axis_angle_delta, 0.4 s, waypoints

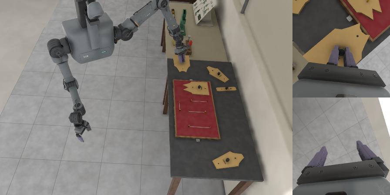R 446 -241 733, 12 15 -98, 68 -74 -3, 94. L 180 719 897, 44 10 -89, 21 -98 0, 21. Base. Camera 1439 -314 2315, -55 31 -77, 43 90 5

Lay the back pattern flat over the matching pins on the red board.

right position: -0.1 0.0 -0.1
left position: 0.0 0.0 0.4; rotation: -0.39 -0.92 0.07 0.7; gripper: 0.0
base: 0.0 0.0 -0.1
